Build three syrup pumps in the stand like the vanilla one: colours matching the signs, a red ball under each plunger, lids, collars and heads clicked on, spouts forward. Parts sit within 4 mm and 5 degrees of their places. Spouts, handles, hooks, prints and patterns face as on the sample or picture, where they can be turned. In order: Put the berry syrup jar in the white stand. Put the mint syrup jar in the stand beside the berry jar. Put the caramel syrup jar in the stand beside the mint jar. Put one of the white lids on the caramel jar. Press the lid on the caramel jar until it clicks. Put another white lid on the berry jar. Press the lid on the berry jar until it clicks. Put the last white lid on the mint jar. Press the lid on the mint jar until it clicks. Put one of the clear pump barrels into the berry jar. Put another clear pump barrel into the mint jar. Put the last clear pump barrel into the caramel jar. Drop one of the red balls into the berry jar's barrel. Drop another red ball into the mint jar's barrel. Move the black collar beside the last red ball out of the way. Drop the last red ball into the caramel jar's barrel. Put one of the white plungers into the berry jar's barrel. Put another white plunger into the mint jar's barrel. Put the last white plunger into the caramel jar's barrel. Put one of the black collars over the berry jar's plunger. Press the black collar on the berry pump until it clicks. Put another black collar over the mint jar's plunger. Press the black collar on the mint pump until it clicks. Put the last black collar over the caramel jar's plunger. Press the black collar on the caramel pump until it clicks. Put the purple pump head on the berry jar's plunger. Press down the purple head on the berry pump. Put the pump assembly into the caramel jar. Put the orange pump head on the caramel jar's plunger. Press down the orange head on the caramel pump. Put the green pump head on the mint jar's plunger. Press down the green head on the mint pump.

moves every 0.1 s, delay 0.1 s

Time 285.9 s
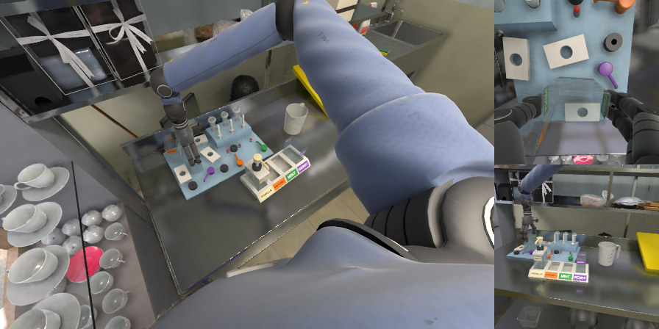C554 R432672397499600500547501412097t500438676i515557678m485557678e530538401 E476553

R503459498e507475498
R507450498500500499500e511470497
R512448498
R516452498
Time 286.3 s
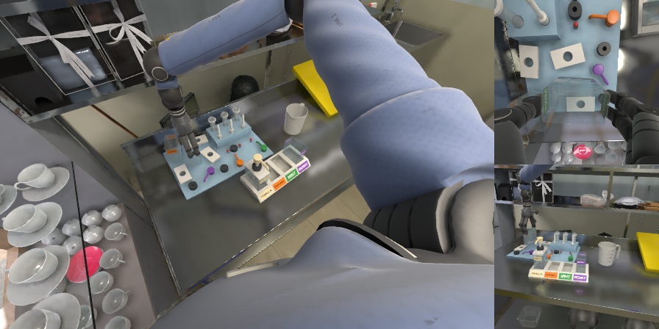C554 R434655397500600501547501412097t500437676i515557678m485557678e534527400 E476553

R522458499
R527464499500499500500
R532471499499498500500e534481496
R537475499500497499500e537484496
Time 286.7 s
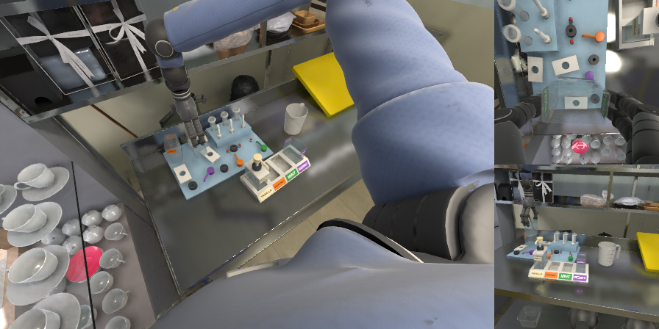C554 R444638397499600501548501412097t500437676i515557678m485557678e545517399 E476553

R542482499e541490496
R546488498500498499500e547496496
R551493499499498500500e551499494
R554497499499497499500e553502493
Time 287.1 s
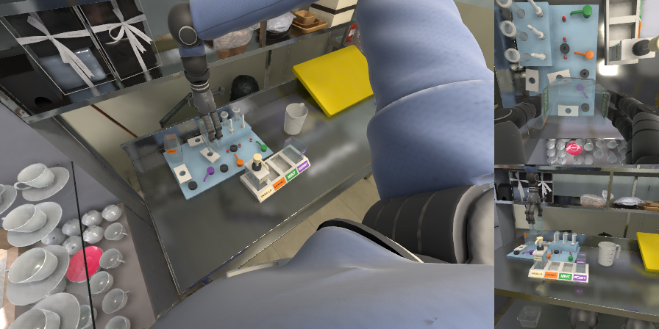C554 R462632398499600501551501414097t500437676i515557678m485557678e563511397 E476553

R555500499500497499500e553503491
R554500499500497499500e553505489
R555499499e555505486
R555500498500498499500e555508484
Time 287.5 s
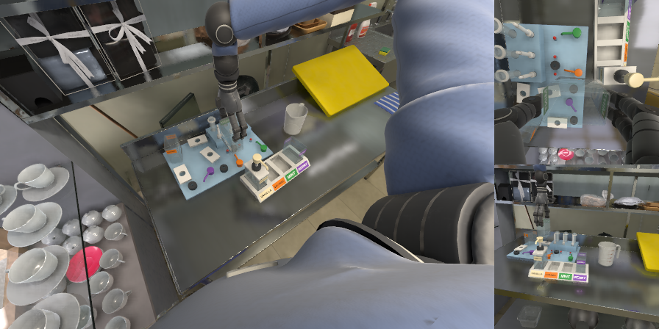C554 R482632398499600501554501416097t500437676i515557678m485557678e585512393 E476553

R555500499500497499500e556507481
R555500499500497499500e554509479
R554502499500498499500e552511478
R553504499500498499500e552514476
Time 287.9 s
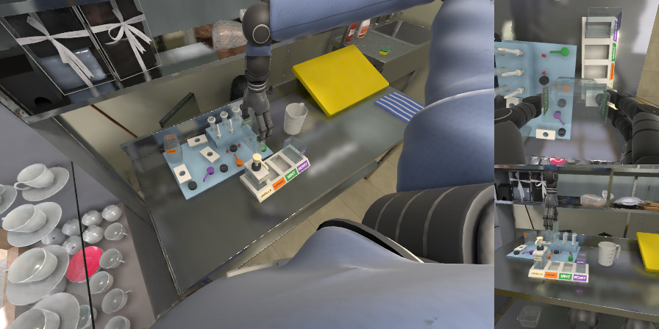C554 R508633398500600501557501418097t500437676i515557678m485557678e608514385 E476553

R552510499500498499500e550516475
R549515499500498499500e545520476
R542521499500498499500e537520480
R535526499500498499500e528520484
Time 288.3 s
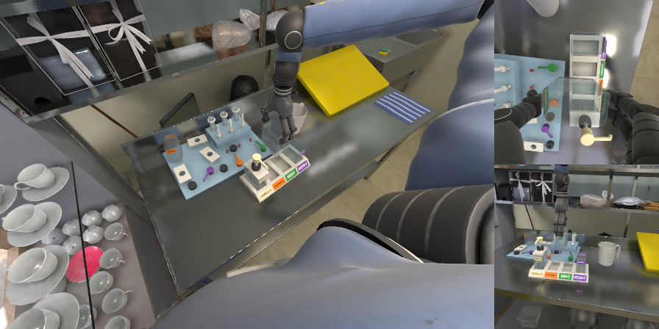C554 R529638399500600500560501420097t500437676i515557678m485557678e628521375 E476553

R526531499500498499500
R519536499
R511536499500499500500
R505533498
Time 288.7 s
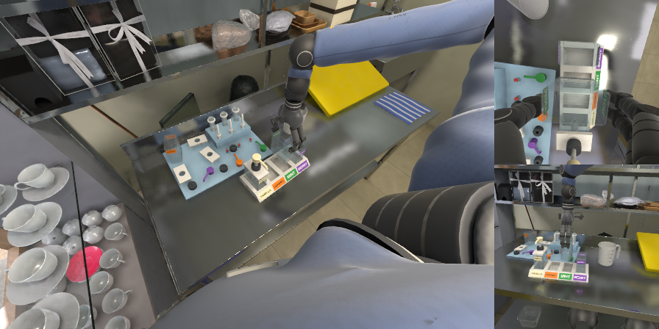C554 R539652399500600500562500421097t500437676i515557678m485556678e636529371 E476553

R501524498e500509502
R500513498
R499504499
hold
